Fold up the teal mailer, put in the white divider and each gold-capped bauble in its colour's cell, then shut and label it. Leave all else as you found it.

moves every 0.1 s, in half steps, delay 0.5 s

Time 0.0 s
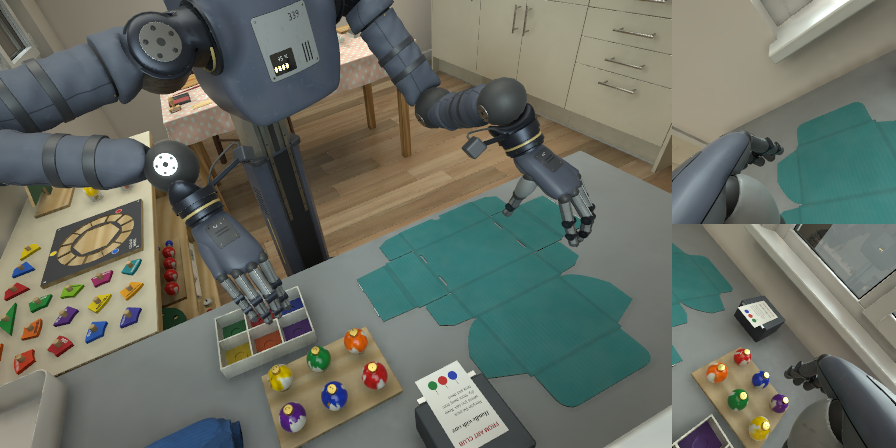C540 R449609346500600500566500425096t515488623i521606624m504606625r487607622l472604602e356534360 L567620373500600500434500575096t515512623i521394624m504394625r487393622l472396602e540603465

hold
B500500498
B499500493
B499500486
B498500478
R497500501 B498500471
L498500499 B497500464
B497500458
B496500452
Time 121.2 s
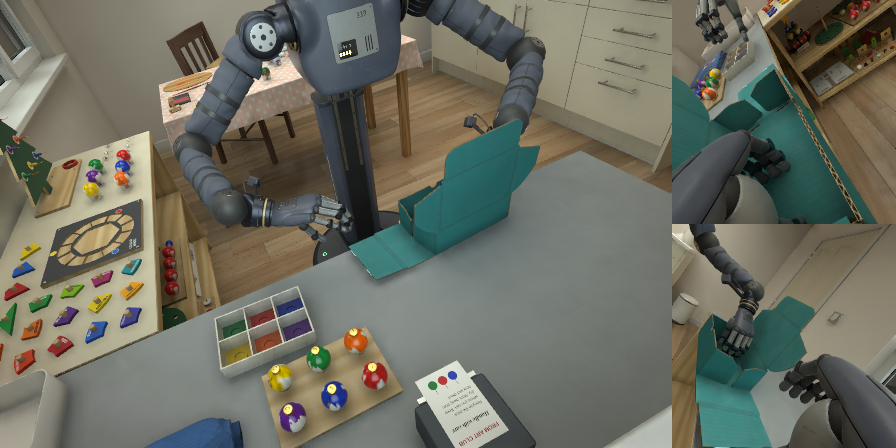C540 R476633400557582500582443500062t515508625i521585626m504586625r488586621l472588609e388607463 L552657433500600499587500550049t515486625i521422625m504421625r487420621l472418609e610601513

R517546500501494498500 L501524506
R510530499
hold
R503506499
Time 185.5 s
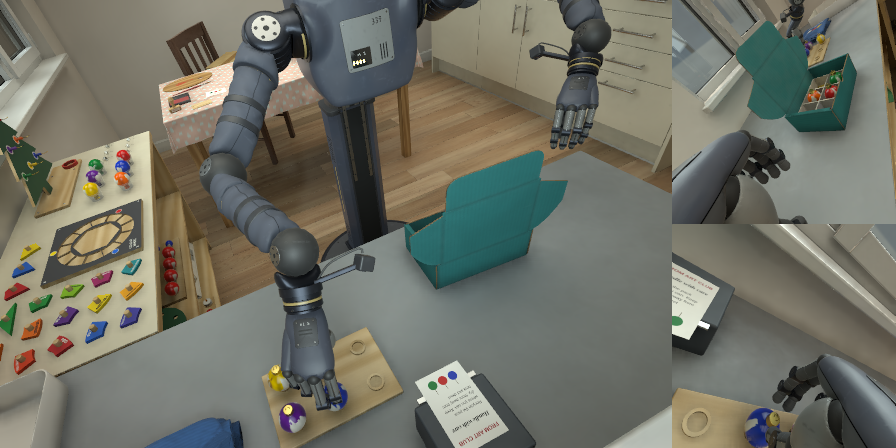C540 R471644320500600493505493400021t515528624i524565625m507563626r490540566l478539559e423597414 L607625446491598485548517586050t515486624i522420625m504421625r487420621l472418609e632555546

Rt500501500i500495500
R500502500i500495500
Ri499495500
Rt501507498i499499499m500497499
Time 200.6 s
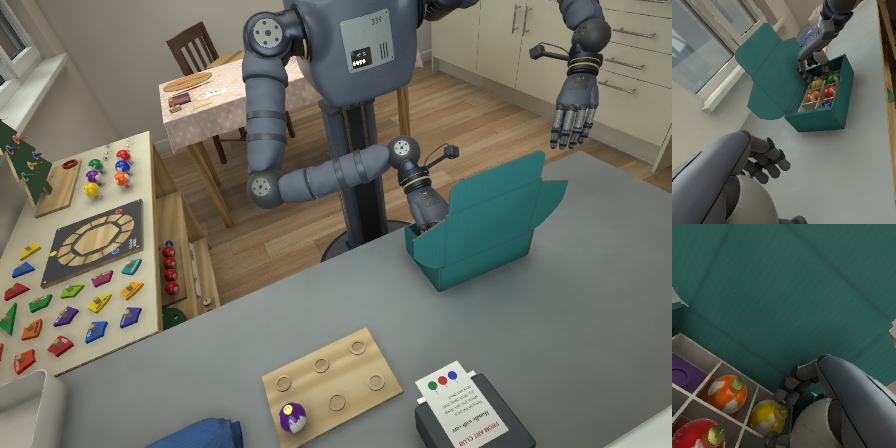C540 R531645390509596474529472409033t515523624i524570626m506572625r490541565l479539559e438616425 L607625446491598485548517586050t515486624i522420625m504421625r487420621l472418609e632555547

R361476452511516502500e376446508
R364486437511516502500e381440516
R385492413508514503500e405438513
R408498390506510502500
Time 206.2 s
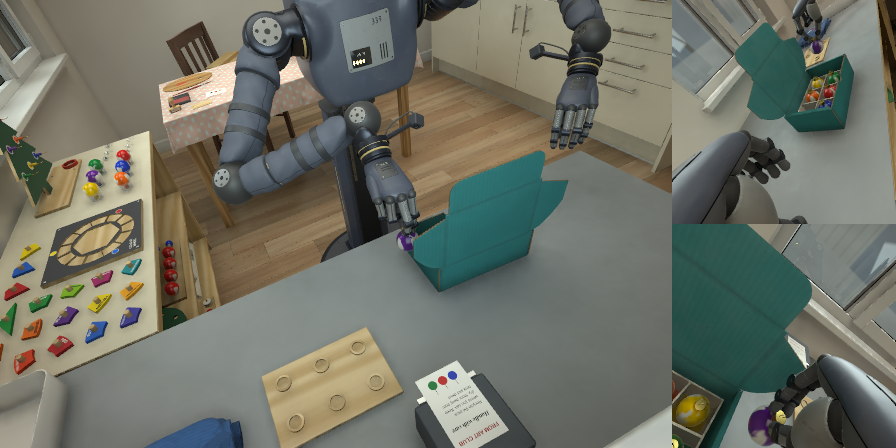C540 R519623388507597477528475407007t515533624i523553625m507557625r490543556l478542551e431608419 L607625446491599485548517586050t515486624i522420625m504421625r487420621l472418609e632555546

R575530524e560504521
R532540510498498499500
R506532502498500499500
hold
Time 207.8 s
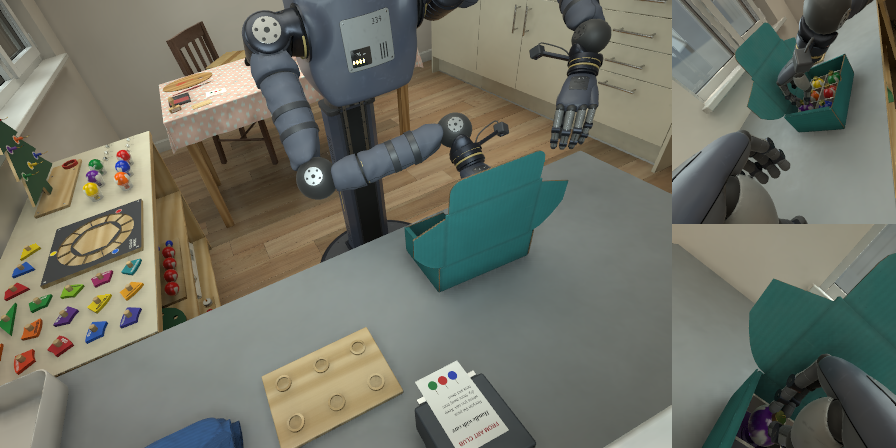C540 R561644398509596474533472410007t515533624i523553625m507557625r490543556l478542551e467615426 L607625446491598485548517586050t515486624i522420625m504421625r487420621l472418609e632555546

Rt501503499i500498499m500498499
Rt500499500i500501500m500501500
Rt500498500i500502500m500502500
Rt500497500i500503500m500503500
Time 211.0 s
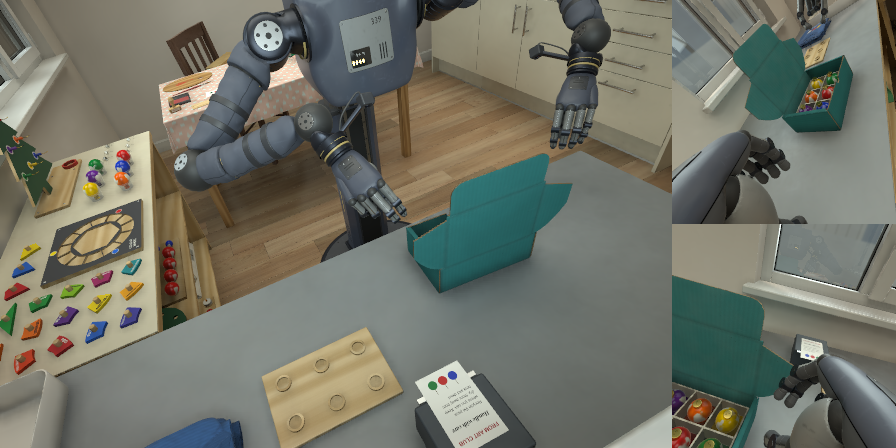C540 R506615390545589498525485404032t515523624i524570625m506570625r490541566l479539559e401600429 L607625446491598485548517586050t515486624i522420625m504421625r487420621l472418609e632555547

Rt500471498i497525498m498528500r495540553l497524545
Rt501479497i498517496m498524498r498565539l491558537
Rr499548516l493558516
Rt500496499i500504499r501524500l496539496
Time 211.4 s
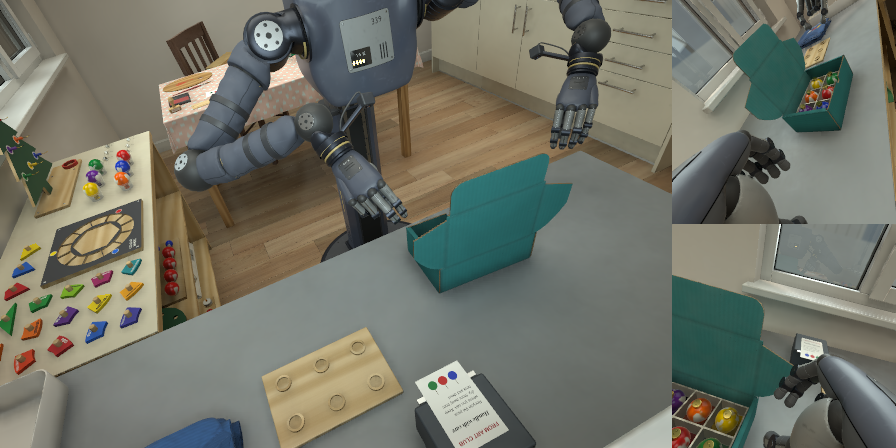C540 R506615390545589498525485404043t515518625i524578627m506574626r490539570l479539561e402600429 L606625446491598485548517586050t515486624i522420625m504421625r487420621l472418609e632555546

Rr500512498l500515494
Rl500506497
hold
Rl500502499
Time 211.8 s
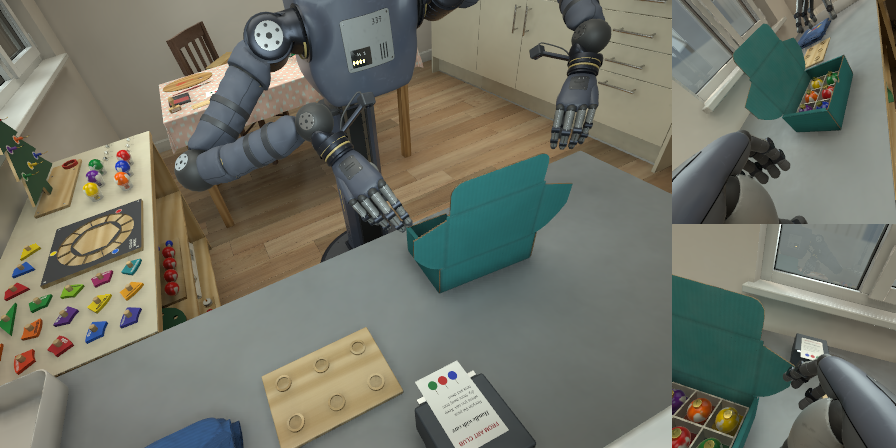C540 R506615390545589498525485404096t515489623i521604624m504605626r487595624l472589608e402600429 L606625446491598485548517586050t515486624i522420625m504421625r487420621l472418609e632555546

hold
hold
hold
hold
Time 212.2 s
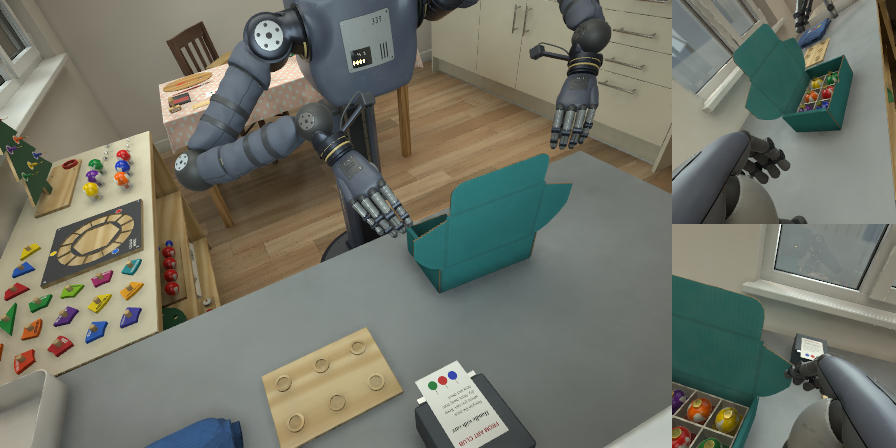C540 R506615390545589498525485404096t515488623i521606624m504607625r487607622l472604602e402600429 L607625446491598485548517586050t515486624i522420625m504421625r487420621l472418609e632555546

hold
hold
Le500500500
Le500500500
Le500500500
Le500500500
Le500500500
Le500500500
Le500500500
Le500500500
Le500500500
Le500500500
Le500500500
Le500500500
Le500500500
Le500500500
Le500500500
Le500500500
Le500500500
Le500500500
Le500500500
Le500500500
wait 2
R498498492501500496500t500503501i500497501m500496500r500497500l500498501 L498494489501494506500t500497500i499503500m500503500r500503500l500504500
R497494486503502492500t500512501i500489501m500488500r500488500l500491504 L497490476502488511500t500495500i499505500m500505500r500505500l500506500
R495494482506502492500t500511501i500489501m500488500l500492504 L495486465503482517500r500505500l500506500
R496492481506502492500t500513500i500489500m500488500r500489500 L494484459504480522500t500496500i500504500m500504500r500505500l500505500
R497492476507500490500t500512500i500489500m500488500r500489500l501492503 L494482452507476526500t500496500i500504500m500504500r500504500
R496490473508500488500t500512500i500489500m500488500r500489500l501485503 L494478448505474528500i500504500
R494488467507502486500t500513500i500489500m500488500r500489500l500483502 L492478444506472531500t500500501i501500500m500499500
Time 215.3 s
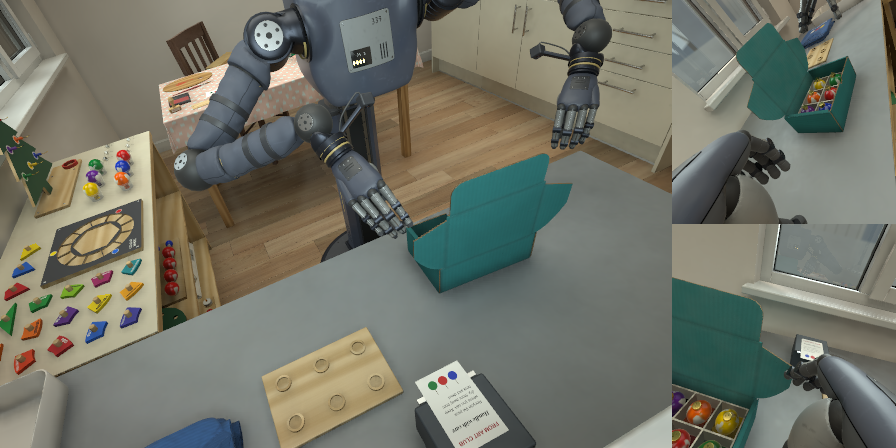C540 R506614389548588499524485404093t515492624i521600626m504601625r487602622l472600604e401600429 L606624443488598485543518588045t515484624i521423625m504424625r487423621l472422609e632557545

R492488466508502484500t500511500i500489500m500488500r500488500l500487500 L490476443505470532500t501489498i500505499m500503499
R493486464511502483500t500510500i500489500m500489500r500488500l500496500 L490476443506470531500t500498500i500501500m500501500
R493486464511502483500t500503500i500494500m500495500r500494500l500496500 L490478443506470531500t501488497i500506499m500504499
R497490464508502484500t500502500i500496500m500497500r500496500 L491478441505470532500t499504501i500499501m500500501
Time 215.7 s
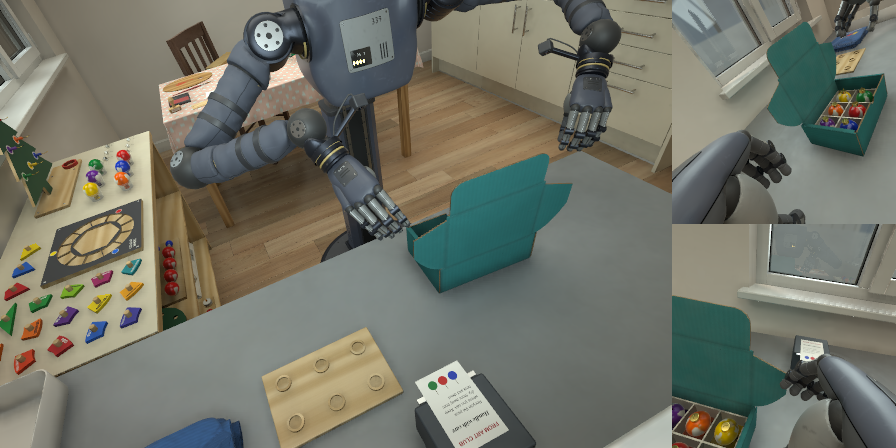C540 R506612384554584503523489403061t515509624i521585626m504585625r487586622l473588609e399598429 L604620434473595486524521595035t515479624i521428625m504429625r487428621l472427609e633565540

R501494467508502484500t500499500m500499500l500497500 L491478441506470533500
R502494468508502484500t500504499i500496499m500498499 L490478443508470532500
R500496468510502485500t500503500i500499500m500499500 L489478444506470531500
R502498475508502488500t500504500i500498500m500499500 L486482445504470529500
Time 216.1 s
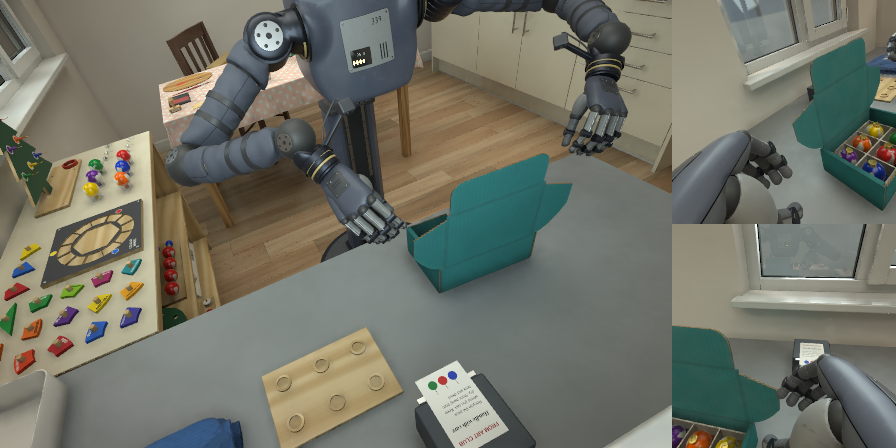C540 R505609377564577508520493402036t515520624i521572626m504572625r487573622l472576609e397596429 L602615421455587482498519598026t516472624i521431625m504430625r487429621l472427609e634573532

R507502483506500492500t500501500i500501500m500501500 L484486448505474528500
R511506491503500495500i500501500 L481494453506478523500
R514508497 L480502462503482517500
R513510502 L477512473502490511500
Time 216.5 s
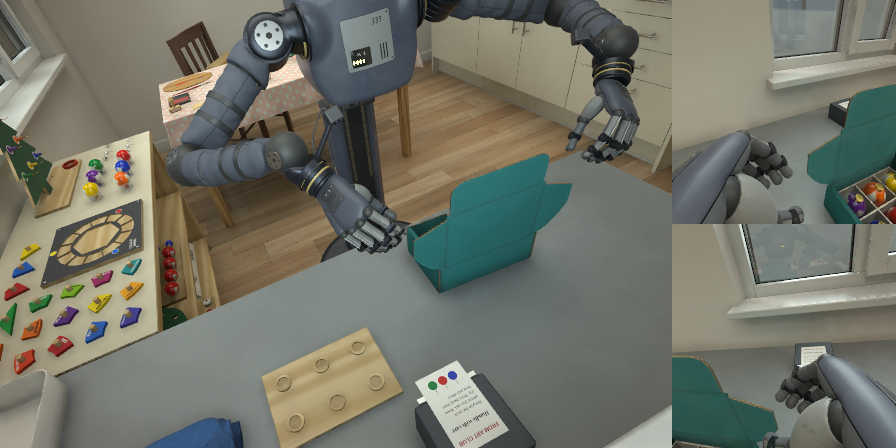C540 R505608370572568512519498402032t515523624i521569625m504570625r487571622l472573609e398596429 L599610408440576475473511596032t515477625i521430626m504430625r487429621l472427609e633579523

R512510501 L478516483501496506500
R507506500501500498500 L487512491
L495504497
hold
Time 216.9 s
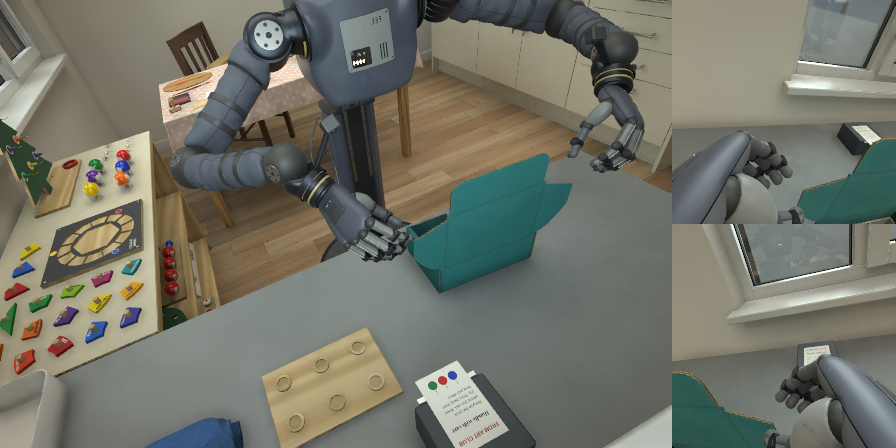C540 R507609368575565514518500402031t515524624i521570625m504571625r487571622l472573609e401598428 L595608398433566467457501590032t515477625i521430626m504430625r487429621l472427609e631584515

R499500502
hold
hold
R509508501498502499500t500504500i500495500m500496500r500494500l500495500 L491508496t500494500i500506500m500505500r500504500l500505500
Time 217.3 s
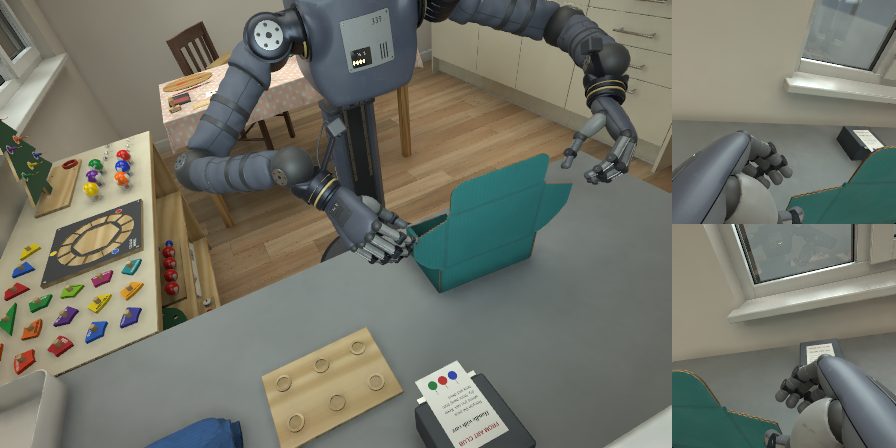C540 R509610368575564514518500402031t515524624i521570625m504571625r487571622l472573609e402600428 L592610395432565466455500589032t515477625i521430626m504430625r487429621l472427609e630586513

R518514505498504499500 L481516492
R522518507500504500500i500494500m500496500r500494500l500495500 L478520490499502502500t500494500i500506500m500505500r500504500l500505500e495508487
R520518506500504500500t500503500i500494500m500496500r500494500l500495500 L481518489t500495500i500506500m500505500r500504500l500505500
R518518505t499503500i500494500m500496500r500494500l500495500 L482516490500502500500t500495500i500506500m500505500r500504500l500505500
R518516505500502500500t499503500i500494500m500496500r500494500l500494500 L481516492500502500500t500495500i500506500m500506500r500504500l500505500
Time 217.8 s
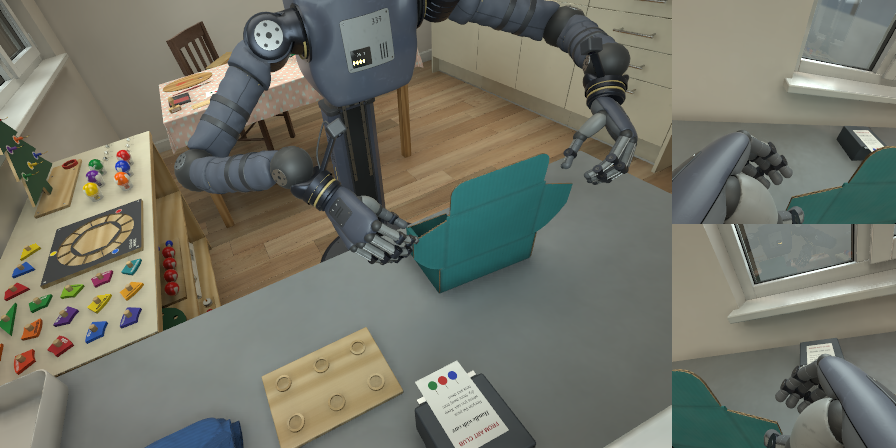C540 R509611368576564513518500402030t515525624i521569626m504570625r487569622l472572609e402600428 L591610395432565466455500589029t515476625i521431626m504431626r487430621l472428609e630587512

R518516502t500504500i500494500m500496500r500494499l500494500 L483514493t500495500i500506500m500506500r500504500l500505500
R518514502t500504500i500494499m500496500r500494499l500494500 L483514493t500495500i500506500m500506500r500504500l500505500
R511508502t500504500i500494499m500496500r500494500l501494500 L489510495t500495500i500506500m500506500r500505500l500505500
Rt500504500i500495500m500496500l501494500 Lt500495500m500506500r500505500l500505500
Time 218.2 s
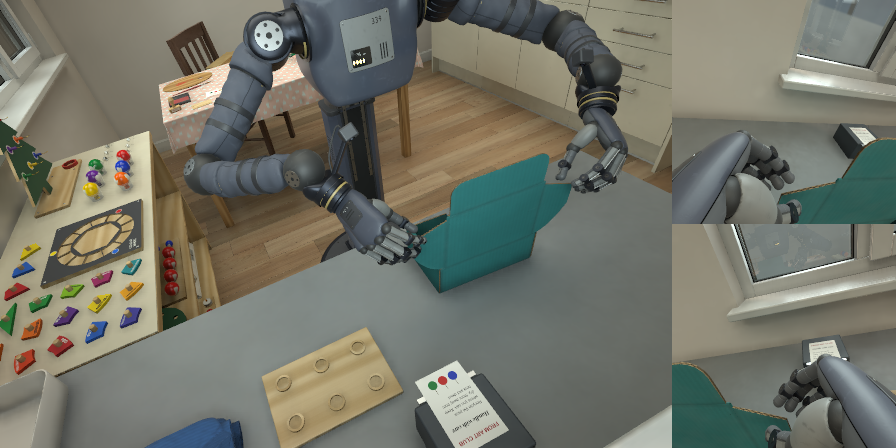C540 R514614369576564511515500401018t515529624i521561626m504564625r487561622l472565609e406604429 L587614393431564467456500590014t515468625i521440626m504438626r487435621l472435609e628589509

Rt500504500m500496500 Lt500495498i500504498m500501499r500507500l500508500
Rt500499500m500495500r500500499 Lt501486494i499508496m500503497r500510500l500508500
Rt500499500m500495500 Lt503477489i499512494m500505496
R500500500500502500500m500495500 L502500501500498500500t503474488i499513494m500506497r501504498
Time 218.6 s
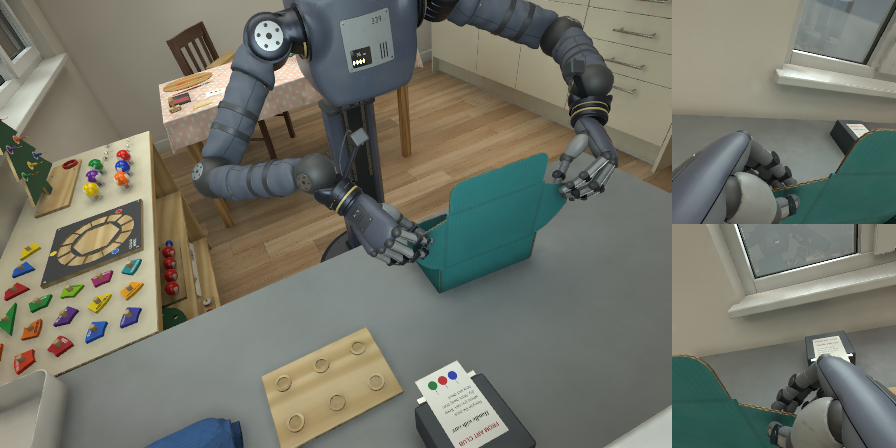C540 R517617370576564511515500401008t515534624i521553625m504559625r487554622l472557609e409607429 L583617392431564467457500590001t515463625i521447626m504445626r487441621l472441609e627591508

R498500506500514500500t501511497i499494498m500500499r501499500l500496500 L498500506500486500500t503475489r502506498
R498500513500526500500t502520494i499489496m500499498 L495498514500474500500i498514494r501505498
R499500519500534500500t503526490i499486494m500496497r501497499e522538525 L492498516500464500500
R500500517500538500500t502523490i499485493m500495497r500495498 L490500515500458500500r501506497
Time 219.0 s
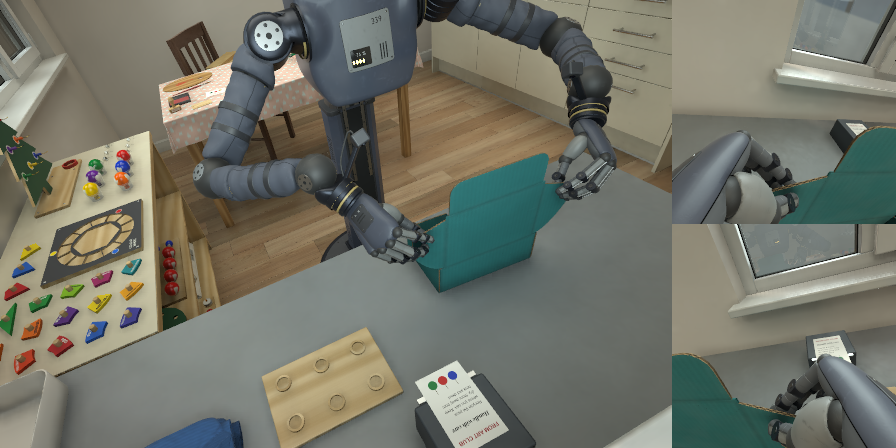C540 R517617370576564511515499401003t515534624i521551626m504553625r487553621l473553609e409607429 L583617392431564467457500590000t515461624i521448625m504447625r486448623l472450609e627591508

R503498517500542500500t502524490i496484493m500493497 L487500513499456502500
R505498518500544500500 L485500512501454503500
R505500521500544500500t504524490r501494497 L484500513502454501500
R509502523500544500500 L481500514500452500500e449554475
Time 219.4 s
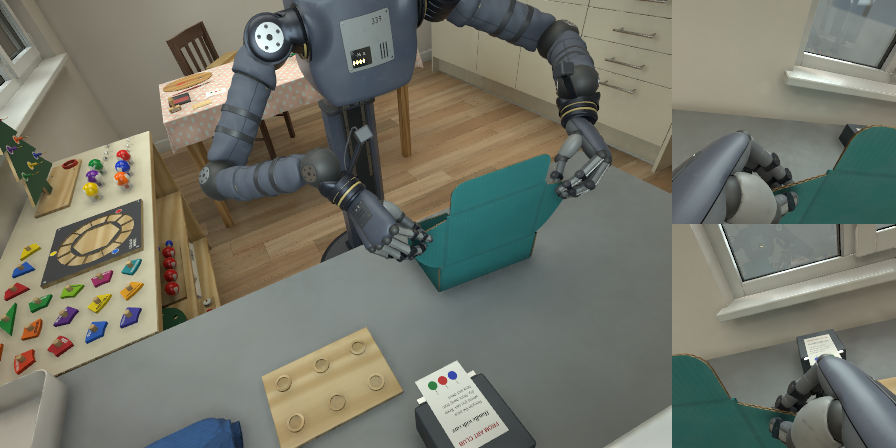C540 R517617371577564499499500400000t516538624i523549625m504553624r488554622l473549609e412612433 L583617393437565456443501582000t515461624i519449625m504447625r487448623l472451609e625595511

R512502522500542500500 L478502512500452500500
R512502522500538500500m501495498r501496498 L475502512501454503500
R513502523500532500500e561520517 L472504513501462503500
R515504527500526500500e550514512 L471504511502472501500
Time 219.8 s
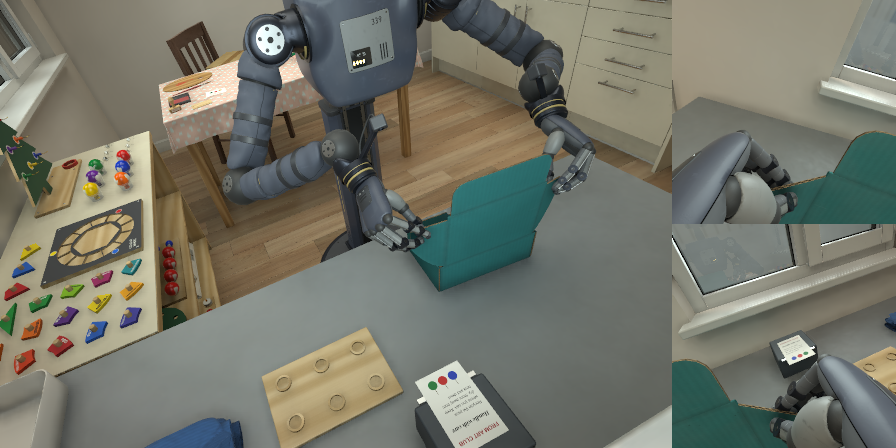C540 R517617374573564475468499405000t515537624i521549625m504551624r487553622l473549609e423622439 L581617396455564438420500559000t514461624i518449625m504447625r487447622l472451609e617607510

R518506527502516501500e538512511 L468506512502482501500
R521510526502508501500 L466508511500490500500
R523512527502504501500m500496498r500499500 L464512510500494500500
R523514527502502501500 L464514507502496501500t502477490i502516493m501503499r500502499
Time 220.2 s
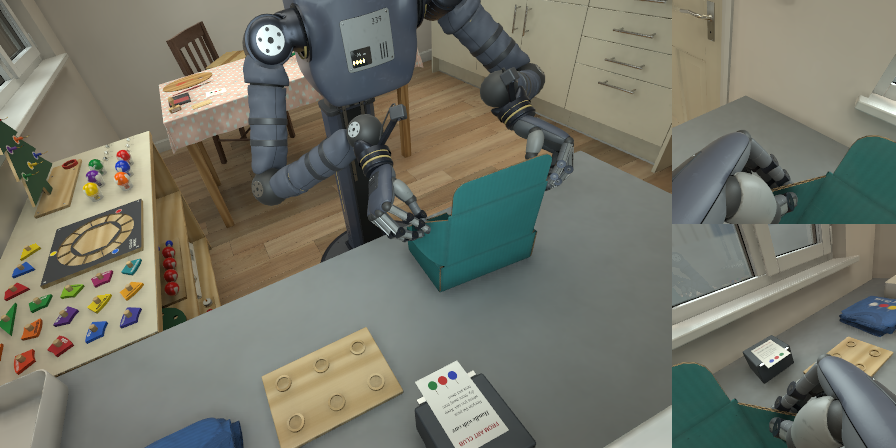C540 R518617378563564456443499418000t515537624i522549625m504551624r487552621l473549609e437629444 L578617398477564426405500531000t514461624i518448625m504448625r487448622l472451609e605617504

R519512518 L474512502
R514510507502498501500t501525489m500499499 Lt500478490i500517493
L486506495t497478490i497516494r500501500
Rt499525489m500501500
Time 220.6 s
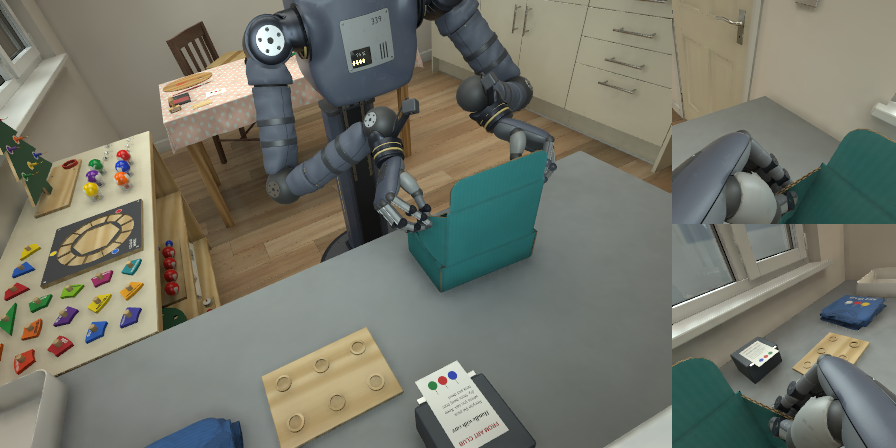C540 R520618383558564449435499424000t516538624i522550626m504550624r488549620l473549609e444631447 L572618401485563424402501520000t515460624i518446626m504448624r488452621l472451609e598622501

Li500518493
Rm500498499
R514508505t499523491i498484493 L487506498t497481492i499516494
R519508508t498521492m500499500 L483504500502502501500t496483493i498515494m500502499
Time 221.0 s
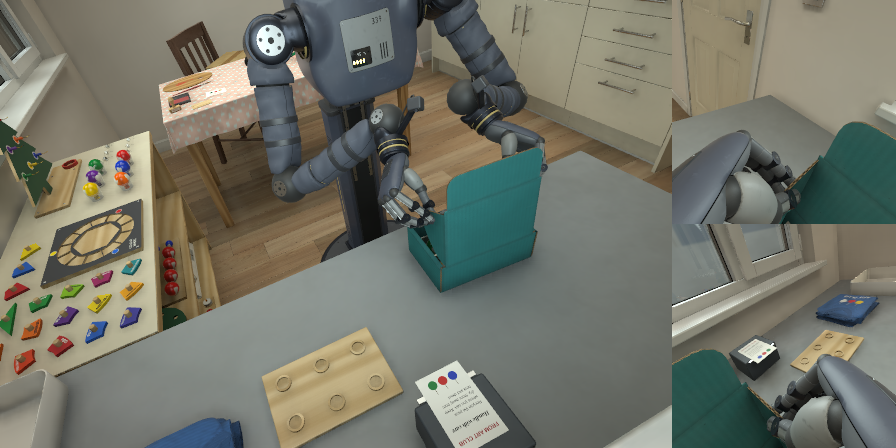C540 R521618385557563448433499426000t518537624i522551626m504549623r488550620l473549609e445631448 L571618402487563423401501517000t518459624i520444626m505448625r488453620l472451609e596623500

R519512515t499520492i500485494 L479506505t495484493
R512518522 L478512512
R507526526t500519493 L478520519t495485494i499514495m500502499e502502516
R505530528i501485495 L478526522t495486494
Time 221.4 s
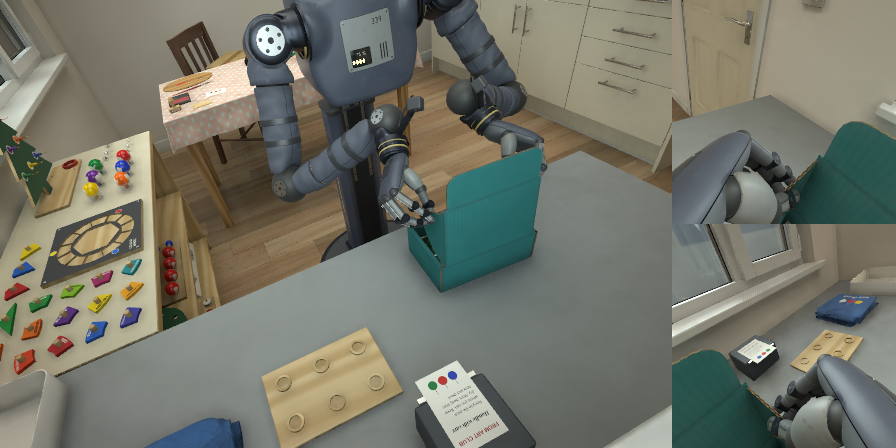C540 R522618385557563448433499426000t516537624i520551626m504549623r488550620l473549609e446631448 L571619402487563424401501517000t518459624i522444627m505448625r488453620l472451609e596623501

R506528523 L482526517
Rt498518493 Lm500502499
Lt496486494
Rt496517494i497484494
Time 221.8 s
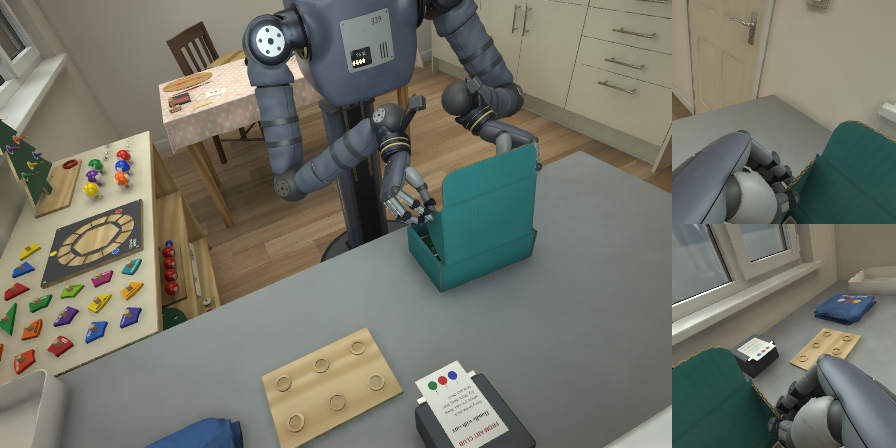C540 R522620388557563447433499426000t516536625i519552626m504549623r488550620l473549609e446632451 L569620405489563423401501515000t517460624i522443627m505447625r488454620l472451609e595624502

Lm500501499
R510516507t496515494i497485494m500501500 L487518501t496488495i498514495
R505528518503492502500t496514495i497486495r500501501e478502507 L484528513t496489496
R502540526t496514495 L480540523506504502500t496490496m500500501r500499501
